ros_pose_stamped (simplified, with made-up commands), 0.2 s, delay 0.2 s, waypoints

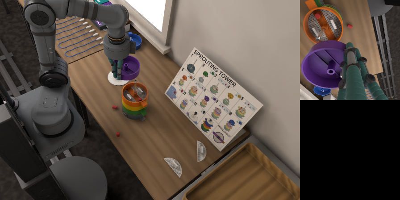R 373 17 264, 0 0 -100, -93 -36 0, 7. Base. Camera -21 -618 1092, 41 44 -80, 79 -61 8
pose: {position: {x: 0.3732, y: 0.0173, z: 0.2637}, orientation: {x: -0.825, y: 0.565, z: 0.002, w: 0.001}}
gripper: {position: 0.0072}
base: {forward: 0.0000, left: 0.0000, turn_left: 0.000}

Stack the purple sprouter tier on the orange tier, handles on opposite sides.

pose: {position: {x: 0.3777, y: -0.0328, z: 0.2589}, orientation: {x: -0.766, y: 0.643, z: 0.001, w: -0.001}}
gripper: {position: 0.0004}
base: {forward: 0.0000, left: 0.0003, turn_left: 0.000}
